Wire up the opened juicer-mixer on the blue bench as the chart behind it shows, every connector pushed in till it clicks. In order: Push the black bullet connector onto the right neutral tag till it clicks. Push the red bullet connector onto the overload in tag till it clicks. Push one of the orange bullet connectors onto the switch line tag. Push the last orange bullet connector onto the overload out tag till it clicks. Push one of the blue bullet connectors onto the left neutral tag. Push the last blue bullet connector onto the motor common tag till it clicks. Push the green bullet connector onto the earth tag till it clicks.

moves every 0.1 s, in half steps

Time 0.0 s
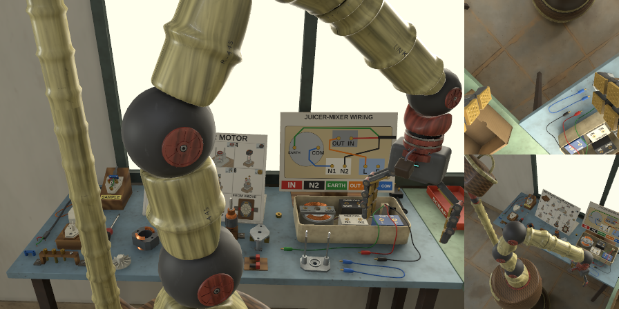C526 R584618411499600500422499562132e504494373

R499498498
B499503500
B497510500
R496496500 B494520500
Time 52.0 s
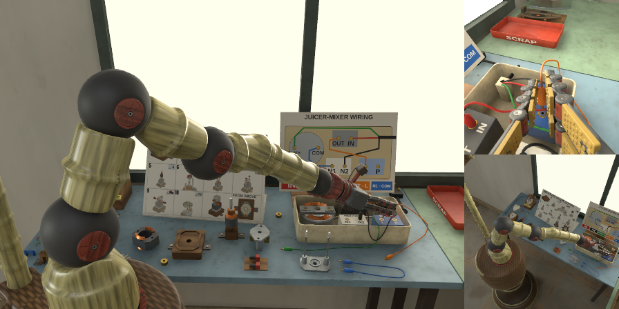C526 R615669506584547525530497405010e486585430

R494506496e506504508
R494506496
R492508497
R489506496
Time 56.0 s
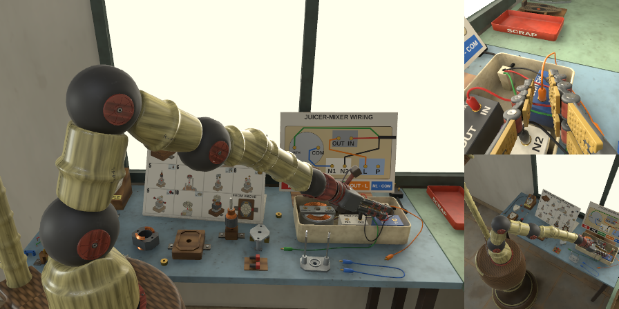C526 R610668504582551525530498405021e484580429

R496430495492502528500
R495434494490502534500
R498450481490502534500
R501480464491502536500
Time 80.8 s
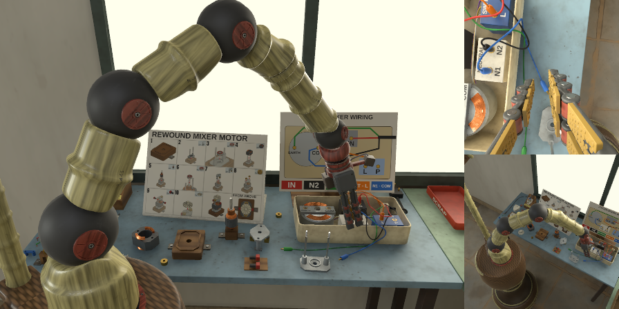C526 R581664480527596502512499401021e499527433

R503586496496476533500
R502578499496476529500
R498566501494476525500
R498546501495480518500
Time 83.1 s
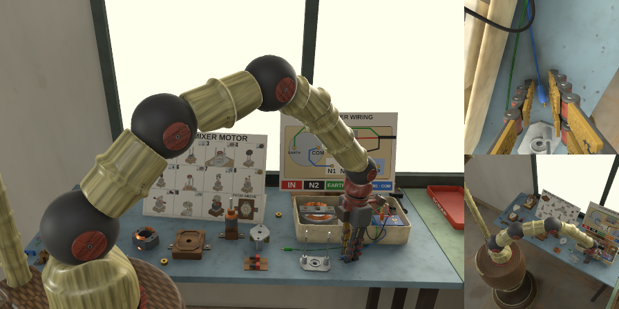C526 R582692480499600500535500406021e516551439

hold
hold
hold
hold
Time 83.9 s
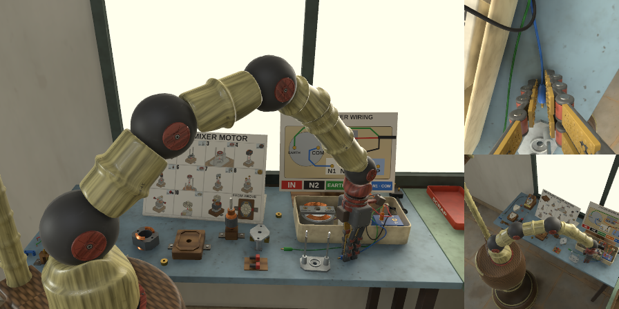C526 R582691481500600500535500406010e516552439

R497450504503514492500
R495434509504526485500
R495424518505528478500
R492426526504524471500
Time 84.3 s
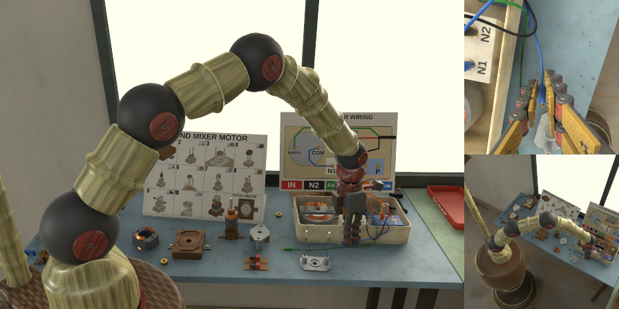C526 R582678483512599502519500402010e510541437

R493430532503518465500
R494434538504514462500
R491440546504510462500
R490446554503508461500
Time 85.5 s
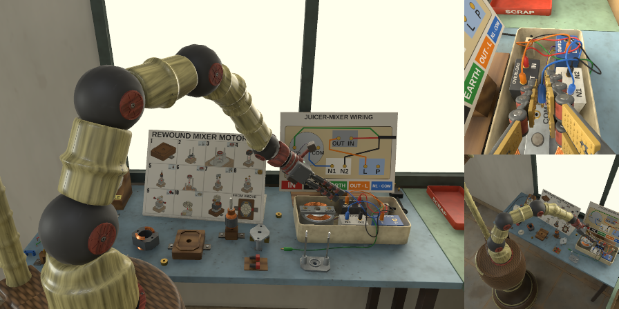C526 R578665520582557502504497400010e480549455

R495526518502500472500
R499522503502500481500
R500512496
hold
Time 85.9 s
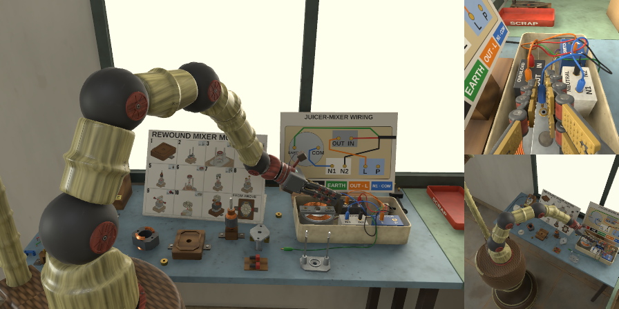C526 R578669521588547502504497400010e479559459

hold
hold
hold
R502496495
R504496494
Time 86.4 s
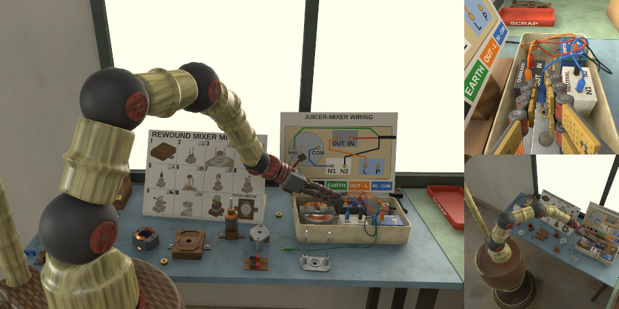C526 R578669521588547502504497400010e479559459

hold
hold
hold
R498498496
R498504496
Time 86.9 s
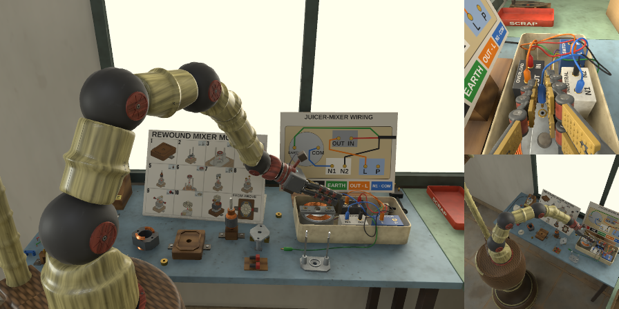C526 R578669521588547502504497400010e479559459

R496508495
R496508495
R495506498
R495506498
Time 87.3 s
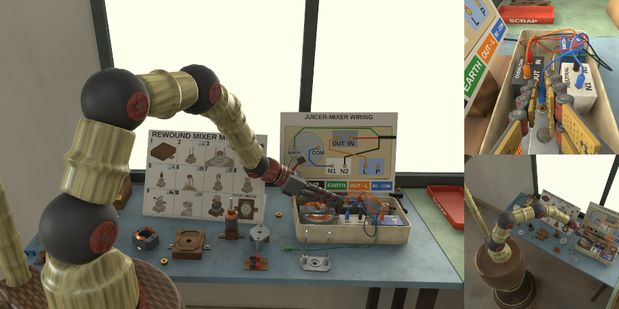C526 R577671521588547502504497400010e479560459

R494504496
R493502495
R488500494
R486500494
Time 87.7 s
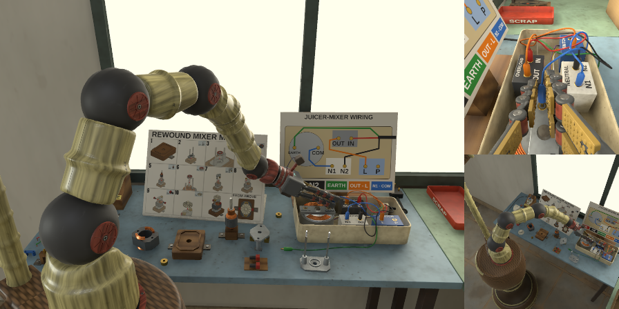C526 R576671521589546502504497400010e478561459

R482502495
R482504495
R484506494
R484508494
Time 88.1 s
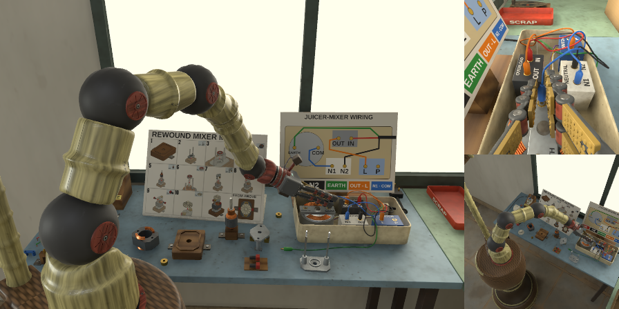C526 R575671521589545502504498400011e477561459

R487508495
hold
hold
R493506495
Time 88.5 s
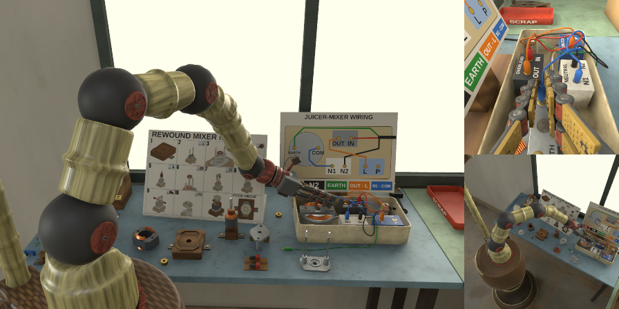C526 R574671521589545502504497400011e477560459

R494504496
R494506496
R494510496
R493516495
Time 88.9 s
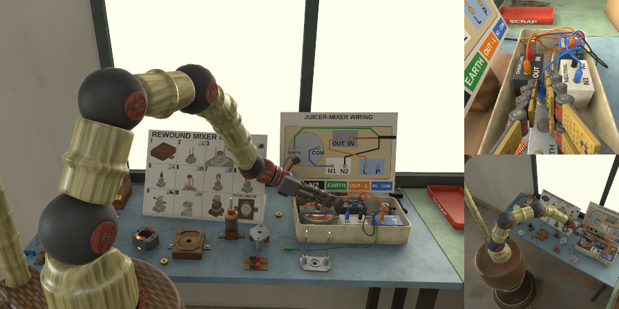C526 R574671521589546502504497400011e477560460

R495522494
R499524494
R501524493
R501520493
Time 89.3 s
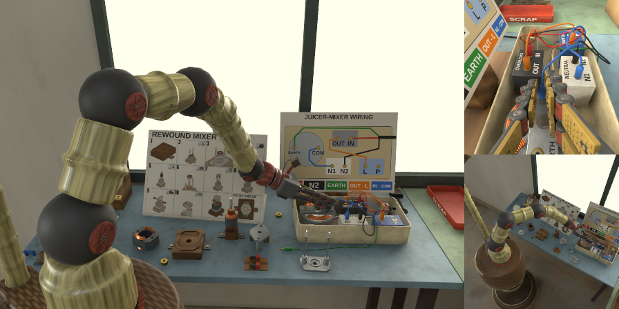C526 R574673521589546502504498400011e477562460

R500520491
hold
hold
R500510496499500503510
R500502496
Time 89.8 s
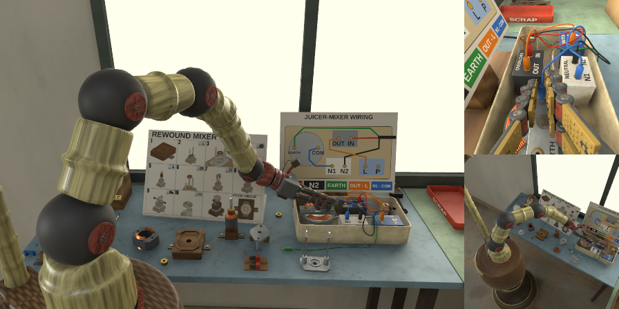C526 R574673521589545502504497400010e477562460

R501500497
Re498510492
hold
R500498496
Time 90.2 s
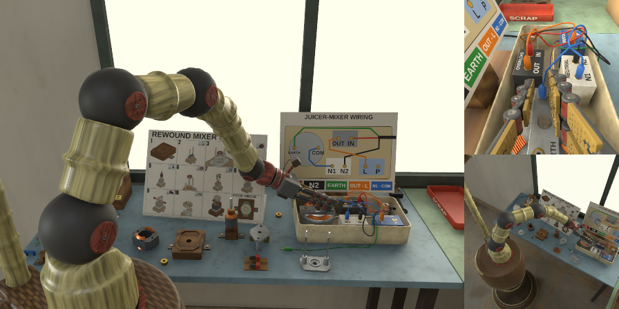C526 R574673521589546502504497400020e477562459

hold
R498494496501500502500
R496480495e497492495
R491456495500500504500e491476486
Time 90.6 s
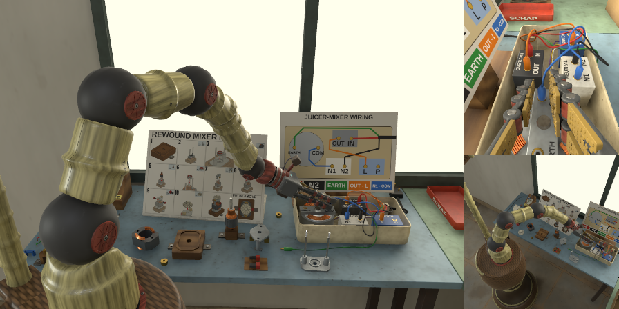C526 R573671521588547502504497400021e477561459

R489426496500502518500
R486402494500504533500
R473414477499504540500
R455442457498504543500
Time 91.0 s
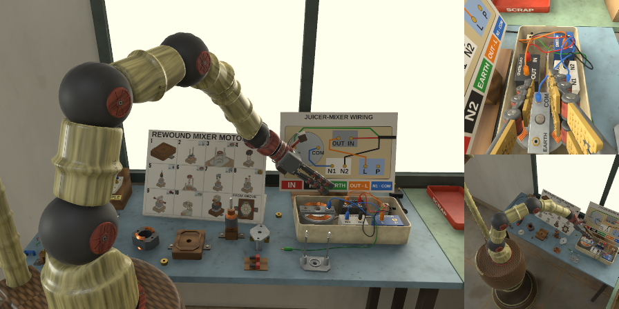C526 R568656518576566500503498400021e474543452

R438474436500504542500
R430492425500506542500
R423506415498506543500
R424510417501504544500
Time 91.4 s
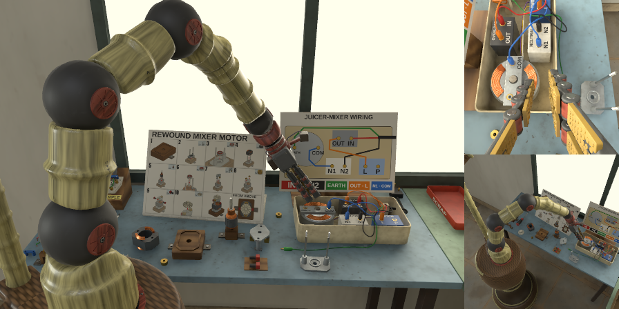C526 R553654503553585499500499400021e472526441

R426526420501504544500
R436546427501506544500
R457578447499506545500
R480600468501504544500
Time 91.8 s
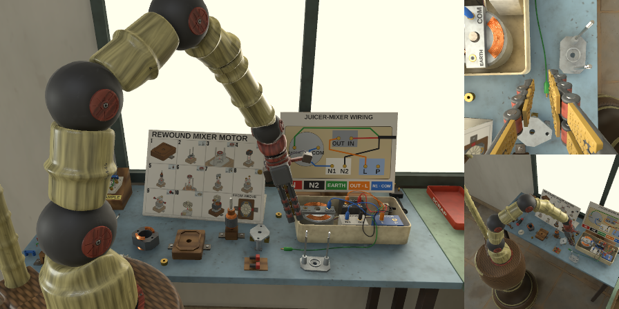C526 R542666490526597499497499400021e476521437

R495606485502504541500
R503592492502504537500
R505566496502502528500
R502542495502502519500
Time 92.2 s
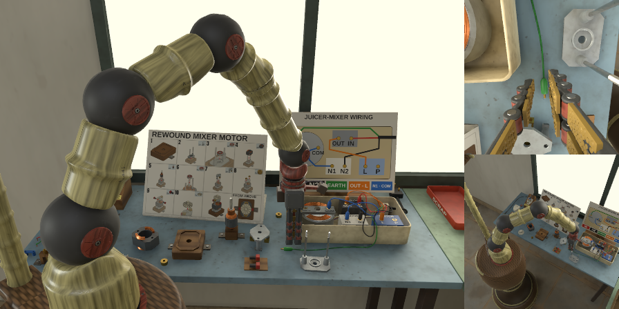C526 R543684489502600499495500400021e491533443

R497518495
hold
hold
hold
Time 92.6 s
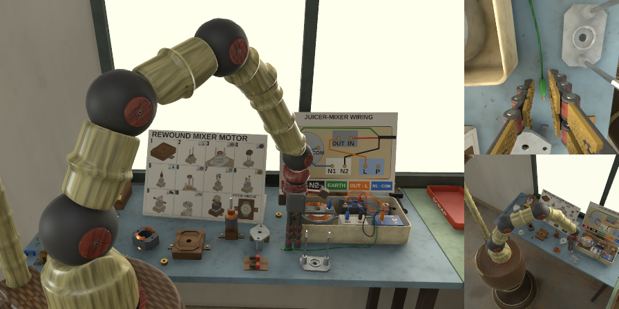C526 R542686489500600500494500400021e493535443

R500498500
hold
R498498501
hold
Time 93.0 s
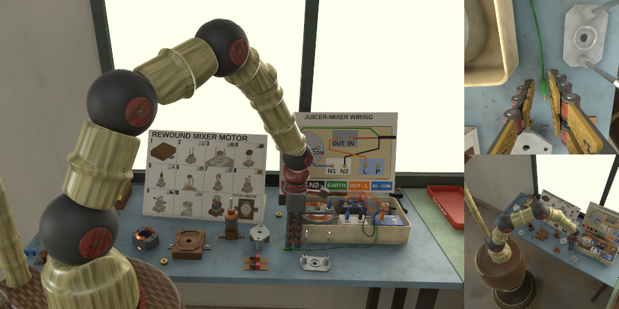C526 R542686489500600500494500400021e493535443

hold
hold
R500506496500498500500
R500514491
R500522491
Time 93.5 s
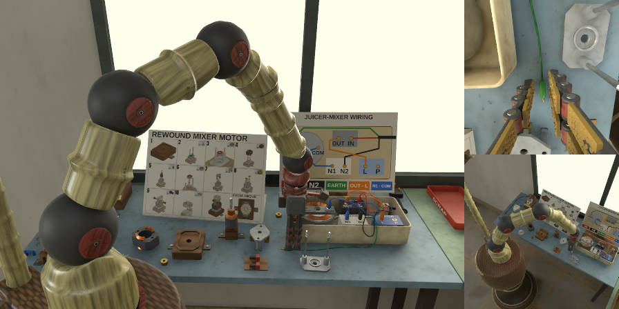C526 R542688489500600500495500400021e494536443

R500524496500500500479
R498520496
R497510499
R497502499
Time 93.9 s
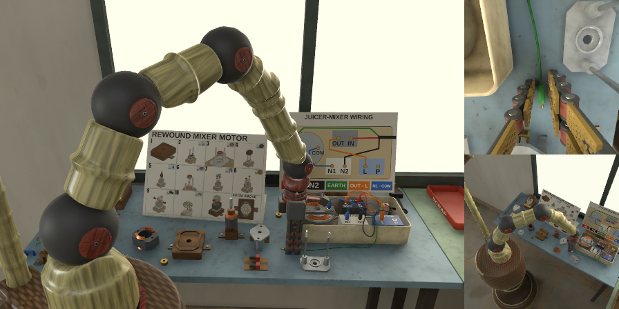C526 R542692488500600500495500400016e496539444

hold
hold
R500500500
hold
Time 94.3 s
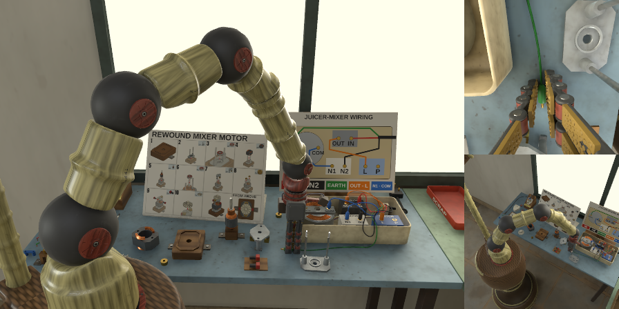C526 R542692488500600500495499400010e496539445

hold
R500488500
R500472500501498497500
R497448499499494485500
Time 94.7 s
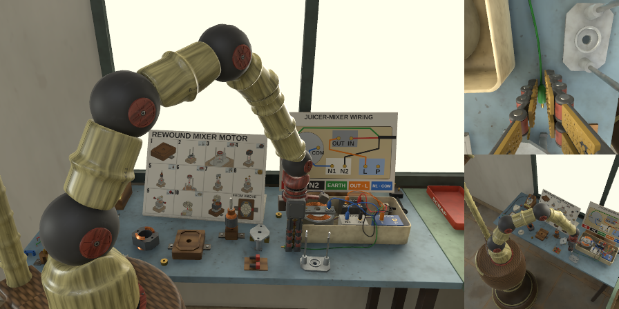C526 R542689488502600500496500400010e495538444

R495430498500490471500
R491418500498488463500
R494418505500488462500
R507430523501488464500
